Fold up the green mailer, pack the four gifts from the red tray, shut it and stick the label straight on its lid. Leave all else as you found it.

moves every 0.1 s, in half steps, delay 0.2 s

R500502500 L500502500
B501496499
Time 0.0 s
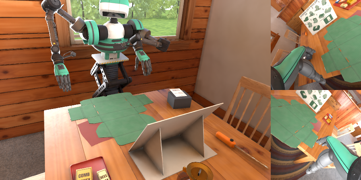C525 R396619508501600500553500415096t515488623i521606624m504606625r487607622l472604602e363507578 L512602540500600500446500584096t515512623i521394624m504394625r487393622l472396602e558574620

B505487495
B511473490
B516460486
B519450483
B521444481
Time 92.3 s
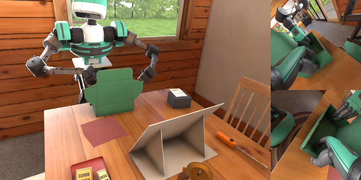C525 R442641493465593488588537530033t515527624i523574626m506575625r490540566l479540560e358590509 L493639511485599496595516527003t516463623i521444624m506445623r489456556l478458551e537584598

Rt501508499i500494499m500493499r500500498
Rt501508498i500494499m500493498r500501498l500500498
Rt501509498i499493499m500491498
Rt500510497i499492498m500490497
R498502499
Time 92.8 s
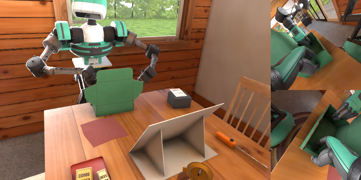C525 R443641493466593488588536530028t516530623i524572625m506574625r490541562l478540556e357590509 L493639511485599496595516527003t516463623i521444624m506445623r489456556l478458551e537584598

R496502499t501512497i499492499r500500499l501501499
Rt501513497i499492499m500490498
R496502499t501513496i499492498m500490497r500500499
R496502499t501514496i499490498m500489497r500500499l500500499
R496502499t501515496i499490498m499489497
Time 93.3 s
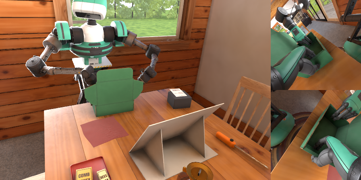C525 R442641492466593488588536530023t516532623i523569625m506571625r490541561l479540555e357590509 L493639511485599495595516527003t516463623i521444624m506445623r489456556l478458551e537584598

Rt501515495i499490498m499489497
R498502499t501516495i499490498m499489497r500501499
R496502499t501518494i499490498m500490497l500500499
Rt502519493i499490497m500490497r500500499
R496502499t502520493i499490497m500490497
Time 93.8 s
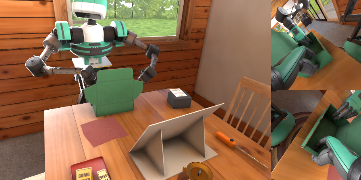C525 R441641492465593488588537530013t515536622i523564625m506565624r490542560l479540554e356590509 L493639511485599495595516527003t516463623i521444624m506445623r489456556l478458551e537584598

Rt502521492i499490497m499490497r500499499
Rt502523491i499491497r500499498
R499500497500502500500t502524489i499491497m500492497l500501499
Rt502526489r500499498
Rt503526488i499490497m500491496
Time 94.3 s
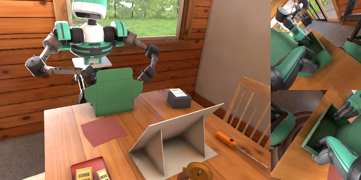C525 R441641492464593488587538530007t515538623i522559623m506560623r490543560l478541553e357590509 L493639511485599495595516527003t516463623i521444624m506445623r489456556l478458551e537584598

Rt503527487m499490496
Rt503528486i499489496r500499499
Rt503529486m499489495l501500499
R500502500501502498500
R498500499506498485500t503531484i498488495m500488494r500499499
R498500499510494472500
R496498499513496464500m500490495r500499499l500501499 Lt500471486
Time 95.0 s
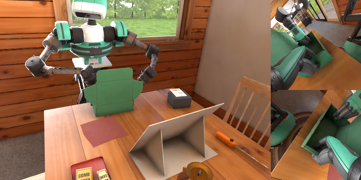C525 R441641492466593488588536531006t515538623i523559624m505560623r490544558l479541552e355590509 L493639511485599495595516527003t516463623i521444624m506445623r489456556l478458551e537584598

R494498498514500463500i499491496m499493497
R493500497515502461500m499496498r500499499
R491502495517504461500t502533483i500495498m500498500r500499499
R491504495517504459500t502535482m500499500r500499499
R491506497519502460500
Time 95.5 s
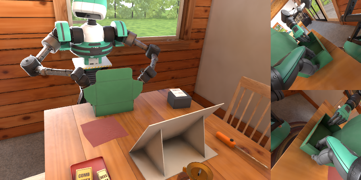C525 R441640492495600497593506537004t516535624i522554622m505555621r490545557l478542551e344592515 L493639511485599495595516527003t516463623i521444624m506445623r489456556l478458551e537584598

R493510497518502464500m500496498
R494516498516502470500t502532483
R496522499511504481500
R498528499r500499499
R500532500
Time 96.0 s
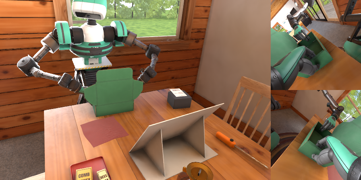C525 R441639492525597507590475536005t515537623i523557623m506557623r489546558l478542551e337594521 L493639511485599495595516527003t515463623i521444624m506445623r489456556l478458551e537584598

R500536500t504531484i498490496m499491495
R500536500
R502534501507502503500t504530485r500498499
R502526501508502507500
R502516501507502511500
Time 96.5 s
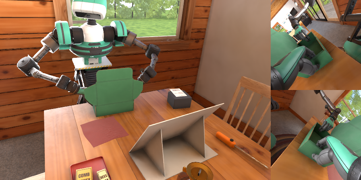C525 R440639492527596506589473535004t516538623i523557624m505557623r489546559l478542551e337595521 L493639512485599495595516527004t515463623i521444624m506445623r489456556l478458551e537584598

R504510501503502516500
R504504501499502519500
R502502501501502513500
R502502501502502505500t504532484i498486495m500487494r500499499
Lt502471486m500511494
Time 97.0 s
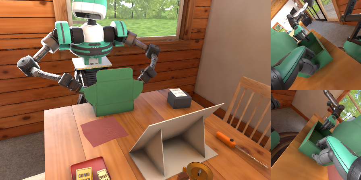C525 R440639492516599504592484536004t516539623i523558624m505558623r489545558l478542551e339593518 L493639512485599495595516527004t515463623i521444624m506445623r489456556l478458551e537584598

hold
hold
R500504500
hold
R501506503
hold
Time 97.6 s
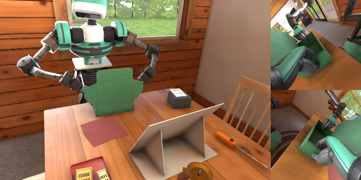C525 R441639492515599505592484535004t515539623i523557624m505557624r489545557l478542551e339593518 L493639511485599495595516527004t516463623i521444624m507445623r489456556l478458551e537584598

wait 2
Rt503526489i499490496m500491496 Lt502478491i499513494m498508496
R500506500502500501500t501509497i500496499m500497499 Lt500492498i500505499m499503499
Rt500499500i500501500m500501500 Lt500501500i500499500m501500500
Ri499501500m500501500 Li500499500m501499500
Rt500499500i499502500m500502500 Lt500501500i500498500m501498500
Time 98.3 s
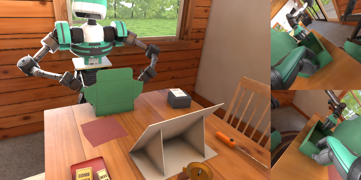C525 R441639492515599505592484535006t515537624i523558625m506558624r489544557l478542551e339593518 L493639511485599495595516527006t516465624i521443624m507444624r489456556l478458551e537584598

Rt500499500i500502500m500502500 Lt500501500i500498500m500497500
Rt500493499i500506500m500506500r500499502l500499501 Lt500506500i500493500m500493500r500501501l500501501
Rt500485500i501512501m500512501r501497504 Lt500512500i501487501m500489501r500500502l500500503
Rt500482500i501517501m500517501r501498505l501498505 Lt500510500i502490501r500502504l500501504
Rt500482501i501519501m500519501r501496507l500499504 Lt500505501i502495501m499494501r501503509l501502506
